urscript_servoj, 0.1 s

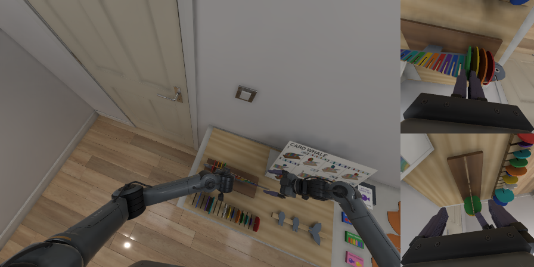R joints -6 55 -18 90 -58 2 8, 348 -323 223, 15 60 -79, -97 24 0, 94. L joints 24 5 -75 77 -17 -69 78, 370 -98 172, 34 -7 -94, 25 97 2, 11. Torso joints 771. Base. Camera 218 8 1040, 39 5 -92, 13 -99 0
servoj([-0.1109, 0.9548, -0.3116, 1.5769, -1.0194, 0.0428, 0.1361]) # right
rq_move(0) # right
servoj([0.4144, 0.0794, -1.3124, 1.3490, -0.2931, -1.2109, 1.3538]) # left
rq_move(226) # left
set_torso([0.771])
set_base([0.000, 0.000, 0.0000])

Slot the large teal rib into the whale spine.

servoj([-0.1118, 0.9548, -0.3116, 1.5776, -1.0189, 0.0424, 0.1364]) # right
servoj([0.3866, 0.1123, -1.3021, 1.4529, -0.3034, -1.2803, 1.3596]) # left
set_base([0.000, 0.000, -0.0001])
